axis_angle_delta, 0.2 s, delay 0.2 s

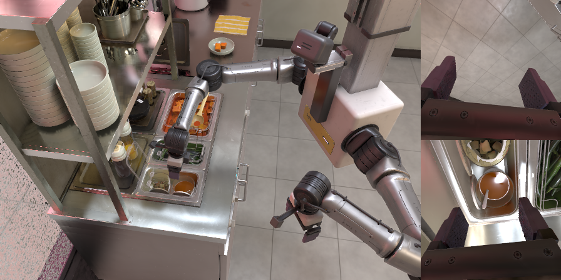R 616 -111 114, 10 -5 -99, -47 -88 0, 75. L 341 334 294, 0 0 -100, 0 -100 0, 94. Base. Camera 722 725 1234, -19 -63 -76, -95 31 -3

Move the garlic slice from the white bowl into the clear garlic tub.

done
